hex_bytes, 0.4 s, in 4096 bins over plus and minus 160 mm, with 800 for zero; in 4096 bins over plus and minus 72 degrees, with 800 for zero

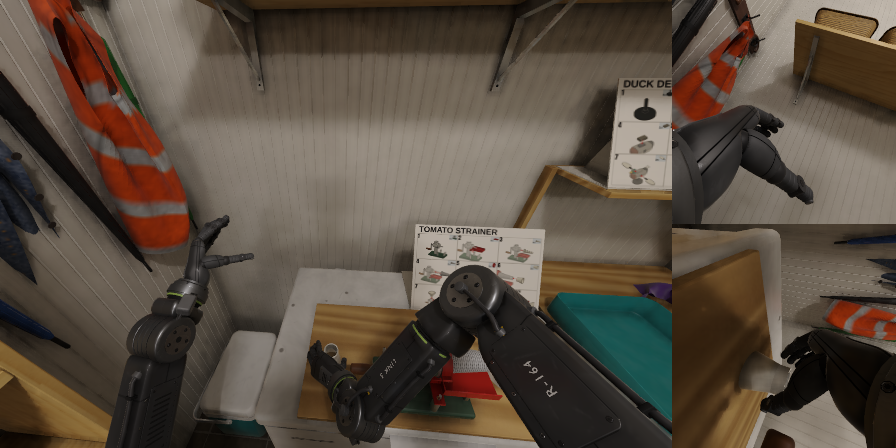R -15 623 306, 20 59 78, -97 0 25, 59, tips 12 3 105, 18 75 106, 4 75 106, -11 74 102, -23 76 91. L -211 284 382, 69 0 73, 61 55 -57, 81, tips 13 10 103, 18 -89 104, 3 -90 105, -11 -90 102, -24 -88 86. Base. Camera 684, 0 54 84, 100 0 0

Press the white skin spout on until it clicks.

8108038708008008004F08008338007FF8008008017FF800800800800800800800800800800800800800000800800800800800800800800800800800800800800800800800800
